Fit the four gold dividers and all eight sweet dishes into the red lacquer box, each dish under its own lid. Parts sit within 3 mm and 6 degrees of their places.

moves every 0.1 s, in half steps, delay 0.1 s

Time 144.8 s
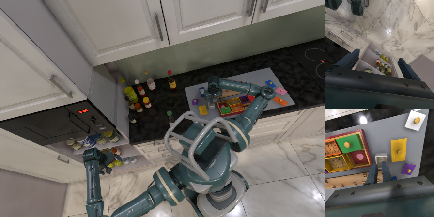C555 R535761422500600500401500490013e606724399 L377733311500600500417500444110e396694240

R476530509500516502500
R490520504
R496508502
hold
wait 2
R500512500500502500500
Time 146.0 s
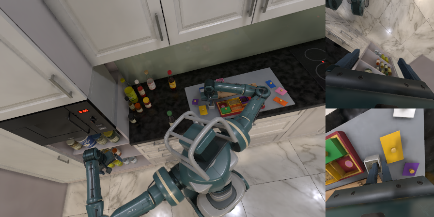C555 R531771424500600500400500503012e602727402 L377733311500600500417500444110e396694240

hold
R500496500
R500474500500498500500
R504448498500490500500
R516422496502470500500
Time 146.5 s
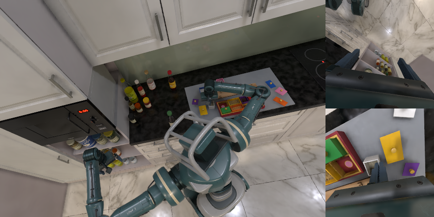C555 R531769424500600500400500502001e601727402 L377733311500600500417500444110e396694240

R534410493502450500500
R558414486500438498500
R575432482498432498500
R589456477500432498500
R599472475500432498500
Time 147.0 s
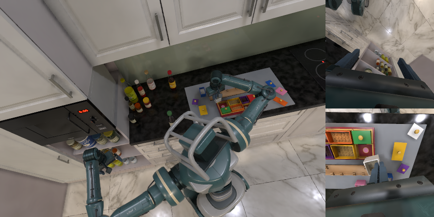C555 R542748421499600500409500458001e607722397 L377733311500600500417500444110e396694240

R603486473500432500500e569490406
R603496475498432500500
R601504473498430500500e553488388
R603508473500430498500e544468377
R601516473500430498500e532460373
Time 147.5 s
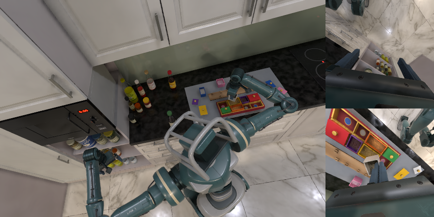C555 R569745414498600500451499413001e624719370 L377733311500600500417500444110e396694240

R597528475500430498500e518458377
R581550480500438500500e507476402
R564566484500448500500e504498428
R538566491500468500500e503510458
R514548498500486498500
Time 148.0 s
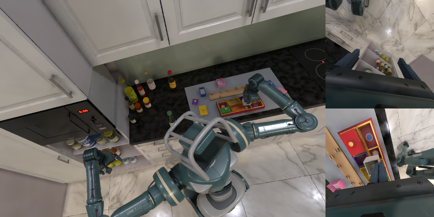C555 R592756407499600500506500400001e628712342 L377733311500600500417500444110e396694240

R502526500
hold
R500502500
hold
hold
hold
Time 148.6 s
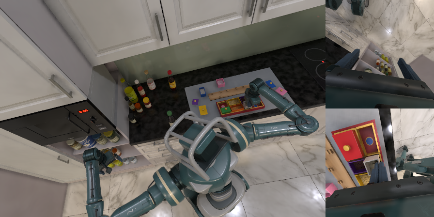C555 R594763407500600500512500401001e628713340 L377733311500600500417500444110e396694240

R500500500
R500504500
R498508500
R498510500
R500510502
R500510502
R500510500
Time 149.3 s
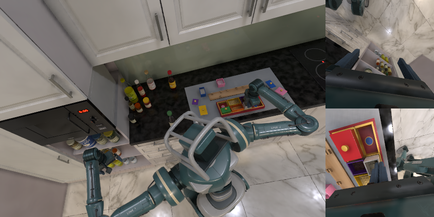C555 R594765407500600500512500401001e629713340 L377733311500600500417500444110e396694240

R500510498
R500510500
R500510500
R500510500
R500508500
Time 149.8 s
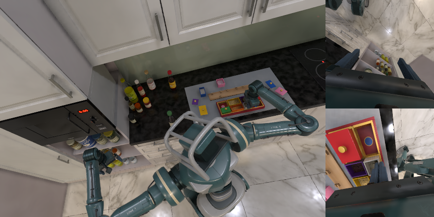C555 R594768407500600500512500401001e628713340 L377733311500600500417500444110e396694240

R500506500
R500504500
hold
hold
R500502500500500500512
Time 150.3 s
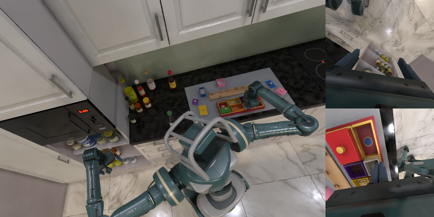C555 R594769407500600500512500401001e628713340 L377733311500600500417500444110e396694240

hold
hold
hold
R498488502
R496468504
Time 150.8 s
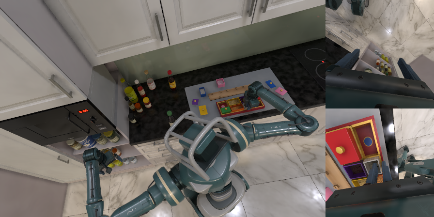C555 R594769407500600500512500401013e628713340 L377733311500600500417500444110e396694240

R477462519500490500500
R445468540500472500500e498510574
R422480558500454500500e491518608
R414490565500442500500
R414496565500438500500
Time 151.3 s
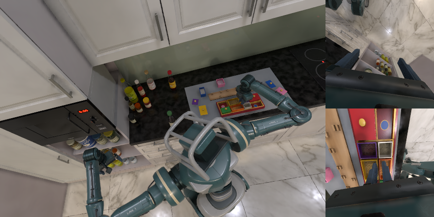C555 R582761416500600500536500407013e628714354 L377733311500600500417500444110e396694240

R412498563500436500500
R414500563500438500500
R412500565500438500500
R414500565502438502500
R414500563502438502500
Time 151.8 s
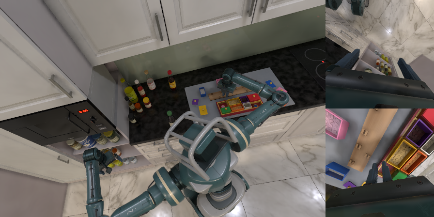C555 R558761434500600499582499442013e617720385 L377733311500600500417500444110e396694240

R414500565500436500500
R414502565500436500500
R414504563502442500500e414512567
R420508558502452500500
R435512548502466500500
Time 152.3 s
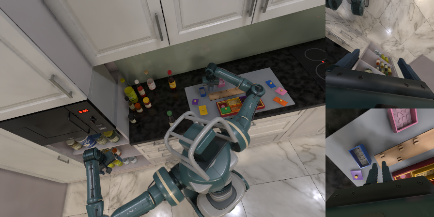C555 R536762451501600499600499495013e596727407 L377733311500600500417500444110e396694240

R459522531500482500500
R482520515
R496512504502500502500
hold
hold
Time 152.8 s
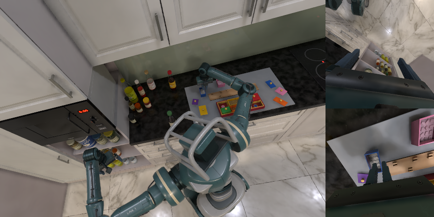C555 R528765457500600500600500507013e585729413 L377733311500600500417500444110e396694240

R500500500
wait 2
R502514500
R502526500
R502528500
R500522500500500500487
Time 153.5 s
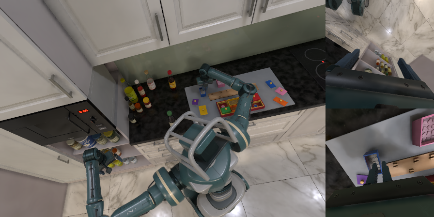C555 R528768457500600500600500507013e586729412 L377733311500600500417500444110e396694240

hold
hold
R500500500
R500496500
R500478500500502500500
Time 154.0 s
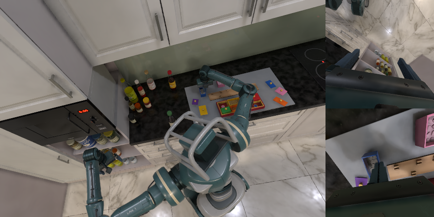C555 R528771457500600500600500507001e587730412 L377733311500600500417500444110e396694240

R502450500500504500500
R510420496500514500500
R524400487500528500500e506464500
R545398475500540500500e528454487 Le500500500
R567410462500546500500e549460473
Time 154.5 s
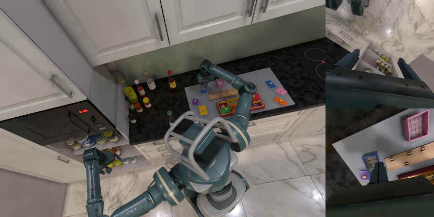C555 R531756456500600500600500496001e587725412 L377733311500600500417500444110e396694240

R589434449500550500500e569468456
R592460447498546498500e578478444
R569482460498534500500e557484454
R537496477498518500500
R520502487498510500500
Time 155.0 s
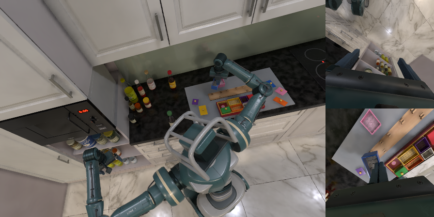C555 R551740444500600500590500457001e603718401 L377733311500600500417500444110e396694240

R518500489500508500500
R520500489500508500500
R520500489500508500500e514496484
R520500489500508500500e515494482
R520498489500508500500e514496484
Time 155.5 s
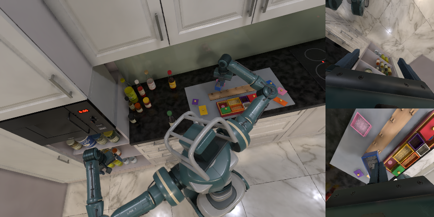C555 R556740441500600499586500449001e607718397 L377733311500600500417500444110e396694240

R520498489500510500500e514502484
R520498489500510500500e514502484
R520500489500508500500e514500484 Le502498500
R516500492500506500500e510500486
R512500494500506500500e508500490
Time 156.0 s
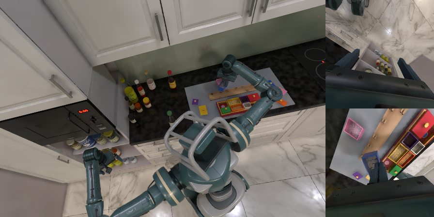C555 R561740438500600500582500443001e611718393 L377733311500600500417500444110e396694240

R506500496e504500496
R502500498e500500498
Re500500500
hold
hold
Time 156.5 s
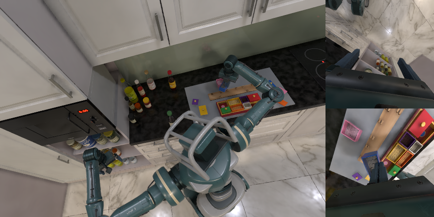C555 R562740437500600500580500440001e612718391 L377733311500600500417500444110e396693240

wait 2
R502522498500504500500
R510544494500510500500
R532548483500520500500
R549540473500530502500
R561530466500534502500e536540443
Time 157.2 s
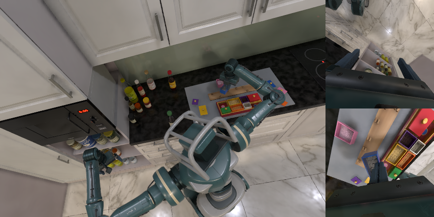C555 R565747435500600499576500435001e615723388 L377733311500600500417500444110e396693240

R563514464500534500500e536512439
R567502462500532498500e536500433
R569498460500532498500e532500431
R581500454500538500500e532496417
R596502443498546500500e533482395
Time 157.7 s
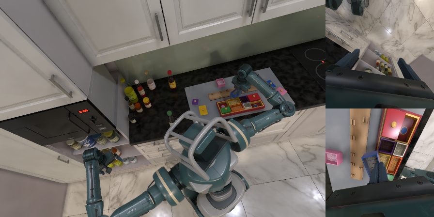C555 R582751425499600500552500415001e624729371 L377733311500600500417500444110e396693240

R602500439498550500500e528466381 Le502498500
R598502443500546500500e518450381 Le502498500
R575512458500532500500e507456404
R551524472500518500500e500462432
R524534485e497470462
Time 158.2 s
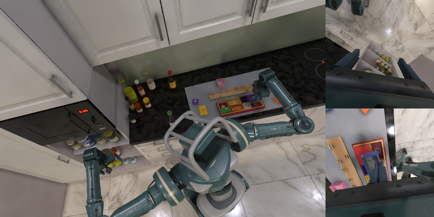C555 R607753410499600500515500401001e629720342 L377733311500600500417500444110e396693240

R508536494e497474476
R500536500e498484492
R500532502e500500496
R500522500e500504498
hold
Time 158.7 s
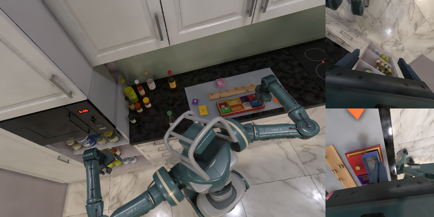C555 R610762408499600500512500401001e629715336 L377733311500600500417500444110e396693240

hold
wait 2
R500502500
R500504500
R500508500
R500510500
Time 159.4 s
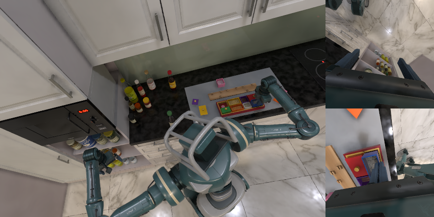C555 R610764408499600500512500401001e629715336 L377733311500600500417500444110e396693240

R500510500
R500510500
R500510500
R498510500
R498510500
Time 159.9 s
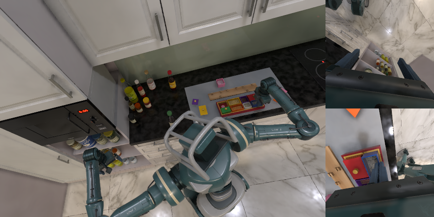C555 R610766408499600500512500401001e629715336 L377733311500600500417500444110e396693240

R500510500
R500508500
R500508500
R500508500
hold
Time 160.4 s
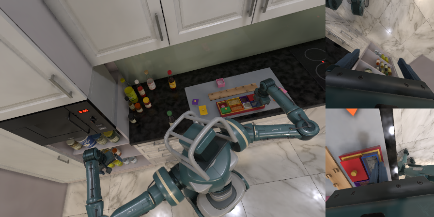C555 R610769408499600500512500401001e629716336 L377733311500600500417500444110e396693240

hold
R500502500500500500512
hold
hold
hold
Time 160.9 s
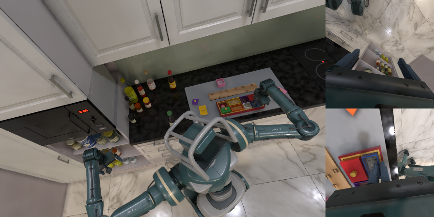C555 R610770408500600500512500401011e629716336 L377733311500600500417500444110e396693240

R500496500
R500476500
R494458508500504500500
R475460537500520500500
R452476569500538500500e501502586
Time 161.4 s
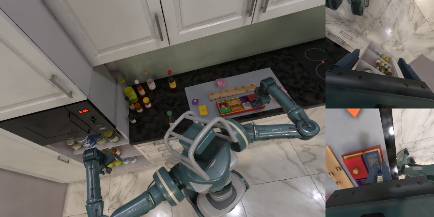C555 R610765409499600500511500401013e629715336 L377733311500600500417500444110e396693240

R442488584500552500500
R442494584500562500500
R444498582500566500500
R444500582500566500500
R444500582500566500500
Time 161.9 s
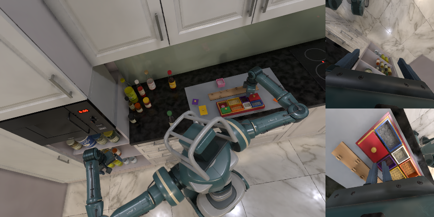C555 R596761430499600500464500407013e627715362 L377733311500600500417500444110e396693240

R444500582500566500500
R444500582502566500500
R444500582502566500500
R442502582502566500500
R442504582500566500500
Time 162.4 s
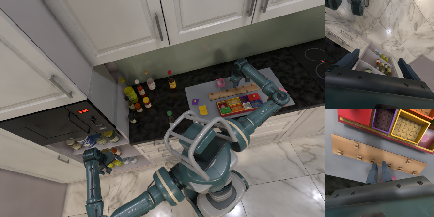C555 R581761452499600500417499444013e616720387 L377733311500600500417500444110e396693240

R444506582500560500500
R450510576502548500500
R464516555502530500500
R479522531502512500500e473500523
R492516514
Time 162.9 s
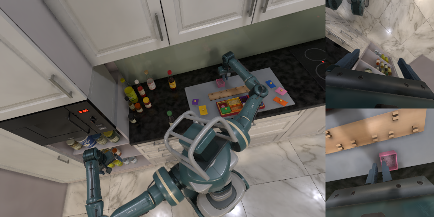C555 R568764472499600499401499488013e598726405 L377733311500600500417500444110e396693240

R500504504502500500500
hold
hold
R500500500
hold
hold
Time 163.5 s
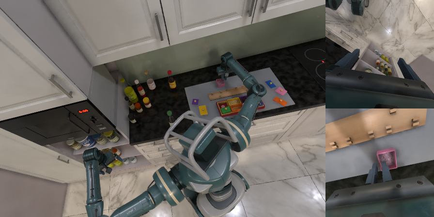C555 R567766473499600500401499490013e597725406 L377733311500600500417500444110e396693240

R502514500
R502526500
R502528500
R500522500500500500486
hold
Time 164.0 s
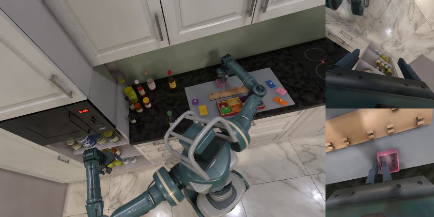C555 R567770473500600500401500490013e597726405 L377733311500600500417500444110e396693240

R500504500
hold
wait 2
R500498500500498500500
R498476496500494500500
R498452490500484500500
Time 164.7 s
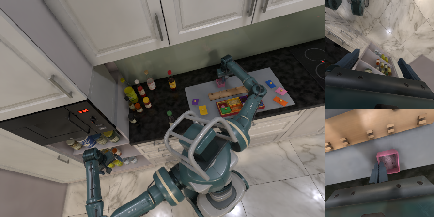C555 R567771473500600500401500489001e598727405 L377733311500600500417500444110e396693240

R493440474500464500500
R489446456500444500500
R486456442500434500500
R486470432500430500500
R484484426498430500500
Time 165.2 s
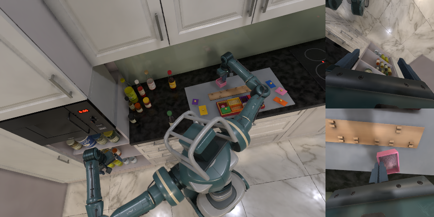C555 R565758465500600501412500453001e602724402 L377733311500600500417500444110e396693240

R482492427498432500500
R482496425498430500500
R484500424498430500500
R482502425498432500500
R482506425500432500500
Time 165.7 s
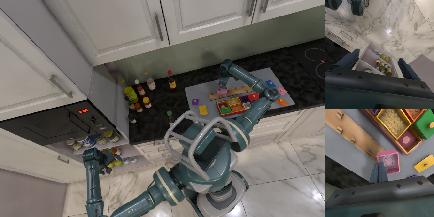C555 R560756445500600500458500409001e610722394 L377733311500600500417500444110e396693240

R482510427498436502500
R484516428498440502500
R488526448498462500500
R493532470498484500500
R496524488
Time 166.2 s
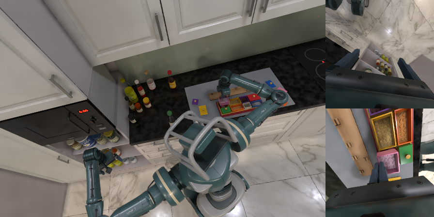C555 R555759427500600500510500401001e616720386 L377733311500600500417500444110e396693240

R500508498500500500500
hold
R500500500
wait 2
R500502500
R500504500
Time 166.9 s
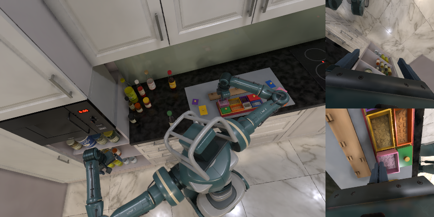C555 R555763426500600500512500401001e617719385 L377733311500600500417500444110e396693240

R500508500
R500508500
R498510500
R498510500
R500510500
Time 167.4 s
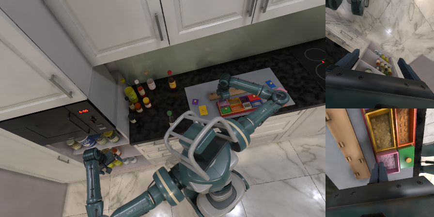C555 R555765426500600500512500401001e617719385 L377733311500600500417500444110e396693240

R502510500
R500510500
R500510500
R500510500
R500510500
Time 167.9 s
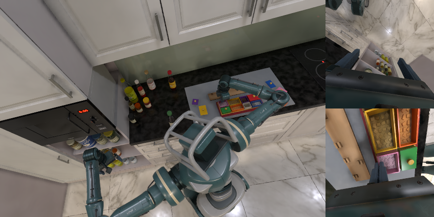C555 R555768426500600500512500401001e617719384 L377733311500600500417500444110e396693240

R500508500
hold
hold
R500500500500500500512
hold
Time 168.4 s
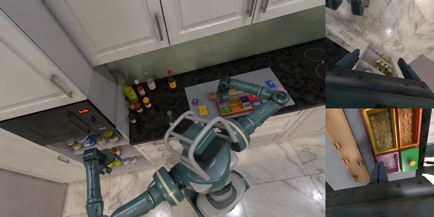C555 R555769426499600500512500401001e617719384 L377733311500600500417500444110e396693240

hold
hold
R498490500
R496470500500498500500
R474460493500488500500
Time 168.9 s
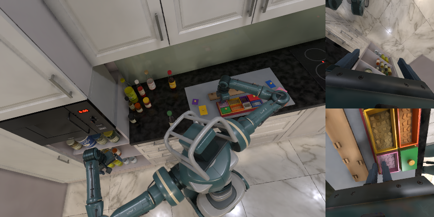C555 R555768426499600500512500401013e617719384 L377733311500600500417500444110e396693240

R437466482500472500500
R405478475500460500512
R389490469500452500500e426524582
R391502469500452500500e418518576
R399508473500456500500e414514567
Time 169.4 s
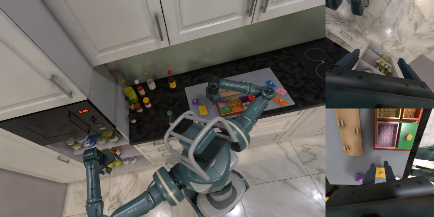C555 R533761420500600500543500410025e606724398 L377733311500600499417500444110e396693240

R423516480500468500500
R454522487500482500500
R482522495
R494512498
hold
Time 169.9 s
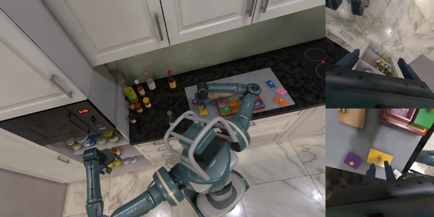C555 R519766417501600500560499420025e592727409 L377733311500600500417500444110e396693240

hold
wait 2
R500522500
R502542500
R502544500
R500534500500500502474
